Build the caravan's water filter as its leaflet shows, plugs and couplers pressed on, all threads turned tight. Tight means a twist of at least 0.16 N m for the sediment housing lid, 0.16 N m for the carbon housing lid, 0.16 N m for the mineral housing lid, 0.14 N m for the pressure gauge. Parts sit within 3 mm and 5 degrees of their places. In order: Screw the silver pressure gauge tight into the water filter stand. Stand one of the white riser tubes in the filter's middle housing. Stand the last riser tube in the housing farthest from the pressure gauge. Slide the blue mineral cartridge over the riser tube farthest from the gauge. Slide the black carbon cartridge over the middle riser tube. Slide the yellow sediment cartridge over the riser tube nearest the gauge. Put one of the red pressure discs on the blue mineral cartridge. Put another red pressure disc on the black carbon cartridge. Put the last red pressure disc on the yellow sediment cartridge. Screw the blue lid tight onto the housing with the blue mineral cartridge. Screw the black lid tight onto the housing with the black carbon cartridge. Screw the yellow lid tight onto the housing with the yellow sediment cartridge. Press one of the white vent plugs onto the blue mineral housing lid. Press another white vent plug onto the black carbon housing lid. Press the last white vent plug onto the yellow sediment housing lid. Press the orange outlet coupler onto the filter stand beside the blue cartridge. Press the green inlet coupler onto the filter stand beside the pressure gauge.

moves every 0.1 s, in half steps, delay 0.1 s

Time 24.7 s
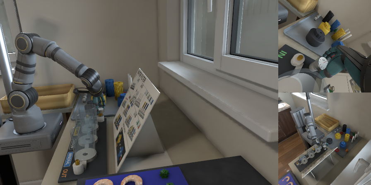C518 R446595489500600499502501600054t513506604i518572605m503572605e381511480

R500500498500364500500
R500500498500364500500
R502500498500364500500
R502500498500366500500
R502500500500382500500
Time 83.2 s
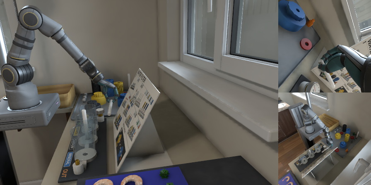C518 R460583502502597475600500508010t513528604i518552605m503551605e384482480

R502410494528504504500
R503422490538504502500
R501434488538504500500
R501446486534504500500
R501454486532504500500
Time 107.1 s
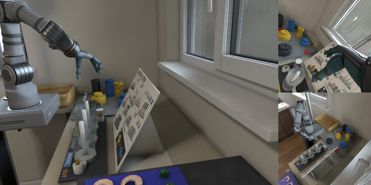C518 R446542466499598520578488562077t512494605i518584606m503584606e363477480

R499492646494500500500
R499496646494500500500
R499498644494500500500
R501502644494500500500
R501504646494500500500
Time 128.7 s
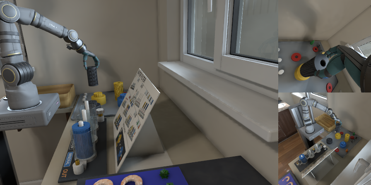C518 R426553559500600500579500562053t513507605i518572605m503572605e354478490

R518462377
R519460357
R520462351e440512472
R522466351
R522468351
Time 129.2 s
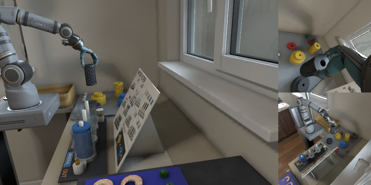C518 R430545530500600501579499562053t513507605i518572605m503572605e340480484

R522472349
R522474347498500500500
R524478345
R524480345
R524482345
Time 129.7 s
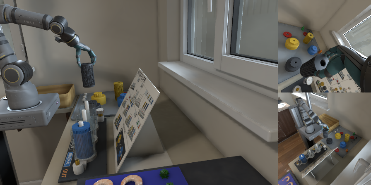C518 R434539498501600501578499562053t513507605i518572605m503572605e338480481

R522486345
R522490345
R522494345
R524498345
R524506347
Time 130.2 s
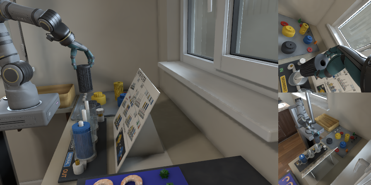C518 R439537464500600501578499562053t513507605i518572605m503572605e351478479

R521516359
R518526377
R512534413
R508536444
R504524474
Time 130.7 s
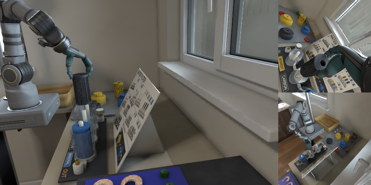C518 R442542440500600501578500562053t513507605i518572605m503572605e370478476

R503510490
hold
hold
hold
hold
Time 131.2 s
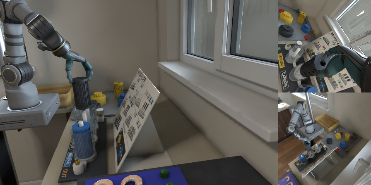C518 R442544439500600500579500562053t513507605i518572605m503572605e372478475

R502500502
R502500504
hold
hold
hold
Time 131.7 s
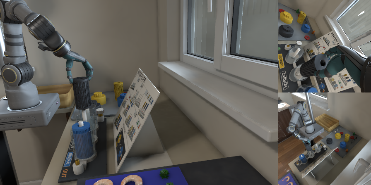C518 R442544439500600500578500562053t513507605i518572605m503572605e371478475

R500500498
R498508496
R496516494
R498522496
R500524498
R500534500
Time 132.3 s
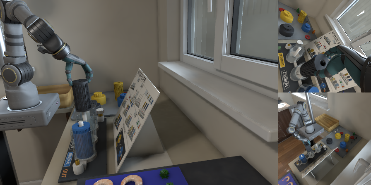C518 R442547439500600500579500562053t513507605i518572605m503572605e373479475

R500546500
R500564500
R502576500
R502586500
R502586500
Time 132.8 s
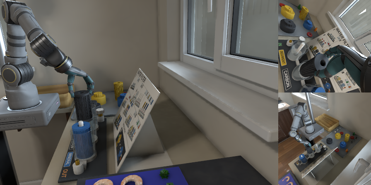C518 R442561439500600500578500562053t513507605i518572605m503572605e378480474

R500586500
R500580500
R500566500
R500548500
R500526500
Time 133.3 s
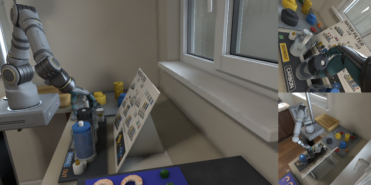C518 R442578439500600500578500562053t513507605i518572605m503572605e387484471

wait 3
R502500500t501515499i500490500m500495500
Rt500501500i500499500m500499500
Rt500499500i500501500m500501500
Rt500499500i500502500m500502500
Rt500499500i500502500m500502500
R500500500t500498500i500503500m500503500
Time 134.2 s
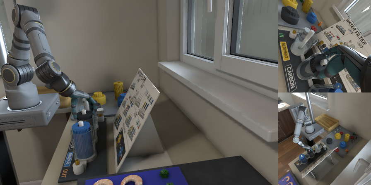C518 R442579439500600500578500562058t513504605i518575605m503575605e388485470

Rt500492500i500507500m500508500
Rt500490500i500509500m500510500
hold
Rt500497500
hold
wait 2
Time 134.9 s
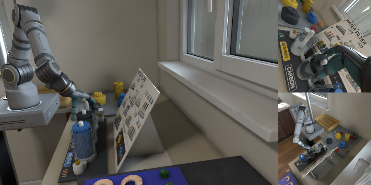C518 R442579439500600500578500562078t513494605i518585605m503585605e388485470

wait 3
R502484504
R503458512
R507438543
R513434583
R518448621
R523462642
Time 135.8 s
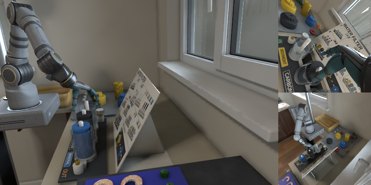C518 R443569448500600500579500562078t513494605i518585605m503585605e376479476

R524476652
R524484652
R522492652
R522496652
R524498652
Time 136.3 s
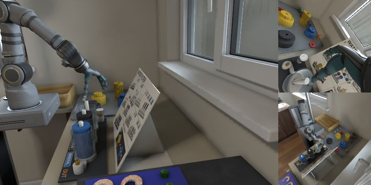C518 R448565481500600499579501562078t513494605i518585605m503585605e365477480

R524502652
R524504652
R524506652
R524506652
R522510652
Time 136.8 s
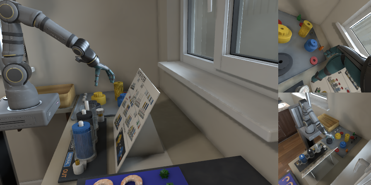C518 R453566514500600499578501562078t513494605i518585605m503585605e370478485

R522512652
R524514652
R524514652
R524518652
R523520644
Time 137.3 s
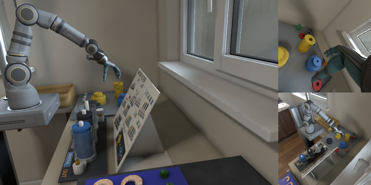C518 R458569548500600500578500562078t513494605i518585605m503585605e382483499

R521522634
R519520611
R517516583
R511512551
R507506522
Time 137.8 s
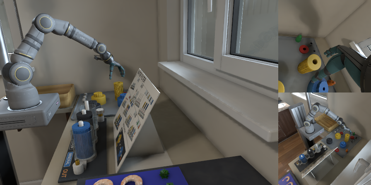C518 R462573574500600500578500562078t513494605i518585605m503585605e387492514

hold
R502498498
hold
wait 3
R502498494
hold
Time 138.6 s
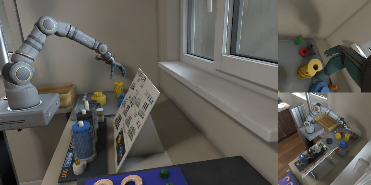C518 R463573576500600500578500562078t513494605i518585605m503585605e387493515

hold
R500500498
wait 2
R500514498
R500528496
R500540496
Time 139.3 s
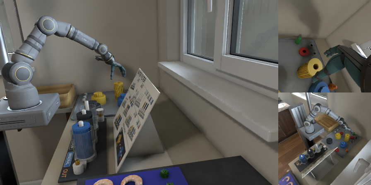C518 R462576576500600500578500562078t513494605i518585605m503585605e388493515

R502542498
R500540498
R500534498
R500520498
hold
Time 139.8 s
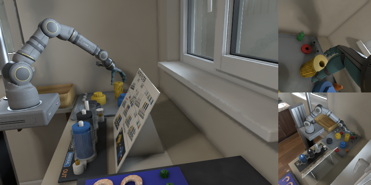C518 R462584576500600500578500562078t513494605i518585605m503585605e390496517

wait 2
Rt500502500i500497500m500498500
Rt500508500i500491500m500492500
Rt500511500i500488500m500488500
Rt500510500i500489500m500488500
Rt500510500i500490500m500488500
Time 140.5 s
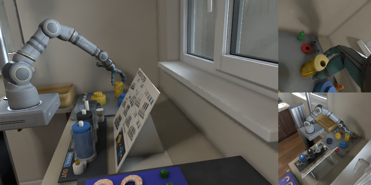C518 R463584576500600500578500562059t513503605i518574605m503575605e391496517

Rt500498500i500501500m500495500
Rt500505500i499498500m500500499
Rt500518499i499491499m501497499
Rt501528496i499484498m501494498
Rt501528496i500482498m501491499
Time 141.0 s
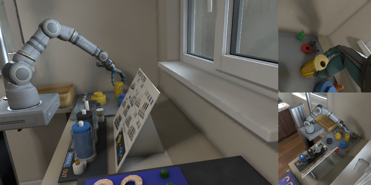C518 R463584576500600500578500562053t513506605i518571605m503572605e391496517

R502494498t502529495i499481497m500489498
R506470496t502528495i499480497m500488498
R513438491
R518402471
R519382447
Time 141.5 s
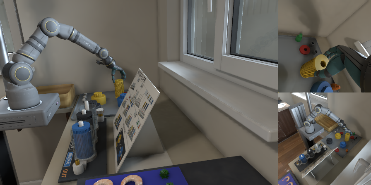C518 R464575574500600500579500562052t513506605i518571605m503571605e389493514

R513378419
R506386400
R499398386
R494408377
R490418369
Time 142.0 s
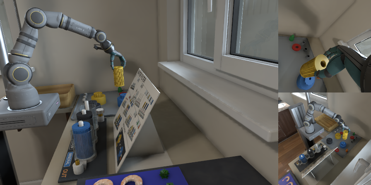C518 R466551553500600500579499562052t513506605i518571605m503571605e381483498

R485424367
R483432363
R479438360
R477446356
R473454356
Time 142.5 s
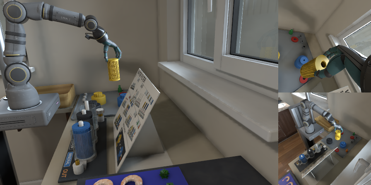C518 R462537523501600500578499562052t513506605i518570605m503571605e368477485

R469462354
R465470353
R459480353e454502465
R455492355e458504467
R449508358
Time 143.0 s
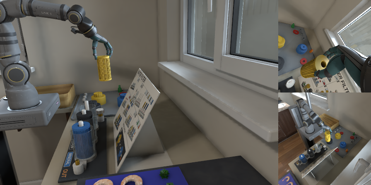C518 R453530492501600500578499562052t513506605i518570605m503571605e357477477

R445524364
R439544384
R442558408
R452558439
R464550464
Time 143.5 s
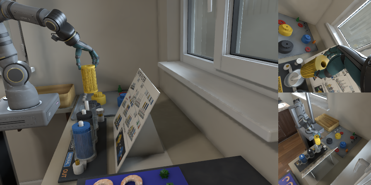C518 R441540468500600501578499562052t513506605i518570605m503571605e349479473

R481530485
R492514493
hold
hold
R502498500
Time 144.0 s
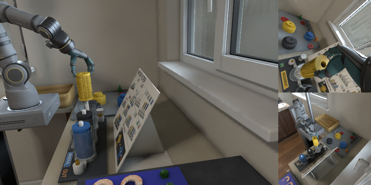C518 R438544466500600500578500562052t513506605i518570605m503571605e348479472

hold
hold
hold
R502500502
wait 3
R500508502
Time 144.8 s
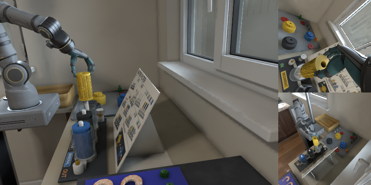C518 R438544466500600500578500562052t513506605i518570605m503571605e348479472

R498516504
R498520504
R500522502
R502532500
R502548500
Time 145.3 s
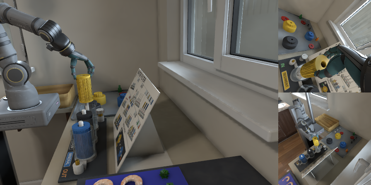C518 R438547467500600500579500562052t513506605i518570605m503571605e348479472

R500566500
R500578500
R502584500
R502586500
R502586500
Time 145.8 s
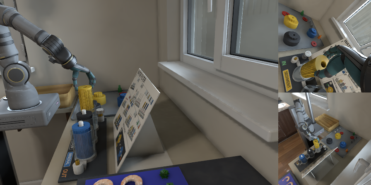C518 R438563467500600500578500562052t513506605i518570605m503571605e357478474

R500580500
R500566498
R500550498
R502528498
hold
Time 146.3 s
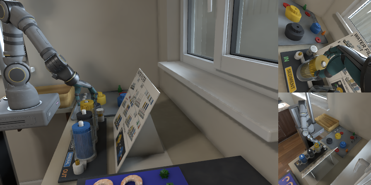C518 R437578467500600500579500562052t513506605i518570605m503571605e372478481

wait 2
Rt501521498i499487499m501492499
Rt500507500i499495500m501497500
Rt500499500i500501500m500501500
Rt500499500i500501500m500501500
Rt500499500i500502500m500502500
Rt500499500i500502500m500502500
Rt500495500i500506500m500505500
Rt500492500i500509500m500508500
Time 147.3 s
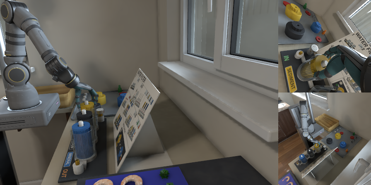C518 R438579467500600500578500562058t513503605i518573605m503574605e372478481

Rt500494500
Rt500498500m501504500
R502496498i499501500m501501500
R502472500
R506446506500502500500
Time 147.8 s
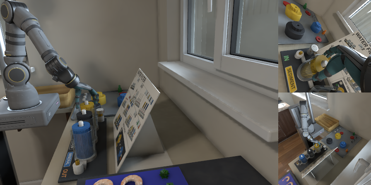C518 R438579467500600500579500562072t513497605i518582605m503582605e371478480

R522430529500506500500
R541436555500510500500
R561476582500512500500
R572520597500514500500
R574560603500514500500
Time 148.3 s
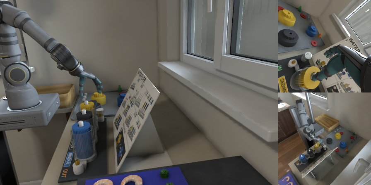C518 R445568477500600500582500557072t513497605i517582605m504582605e365477478

R572576599500516500500
R568584597502516500500
R568588593502516498500
R568588595500514498500e589552584
R568586593500514498500e581560581
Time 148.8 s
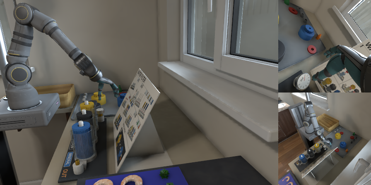C518 R460585499500600500588500548072t513497605i517582605m504582605e386484496

R564574588500512500500
R559562580500512498500
R548542565500508498500
R537526548500506498500
R522510525
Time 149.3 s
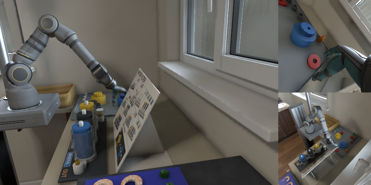C518 R473598517500600500591500540072t513497605i517582605m504582605e397495508

hold
hold
hold
hold
hold
